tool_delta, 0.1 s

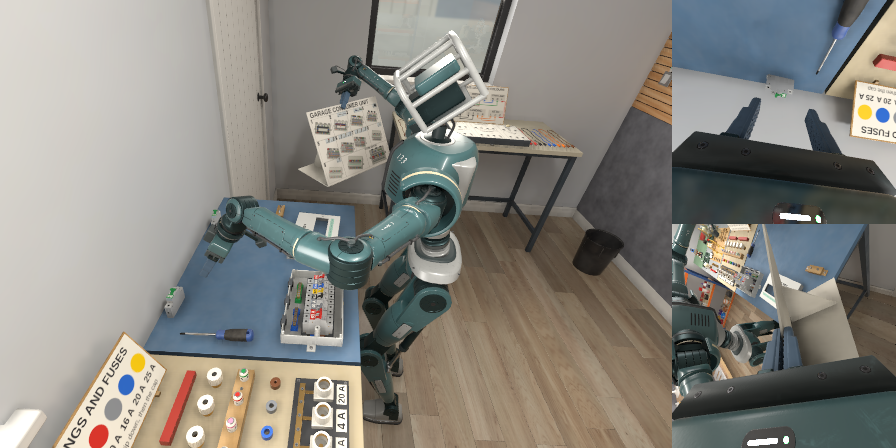R 57 466 1517, -22 65 -73, -62 49 62, 3. L -292 650 708, -50 87 4, -8 0 -100, 63. Base. Camera 847, 4 58 81, 100 -6 0

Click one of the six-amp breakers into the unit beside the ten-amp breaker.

R500500500500500500502 L460499523500500500500 B500500500
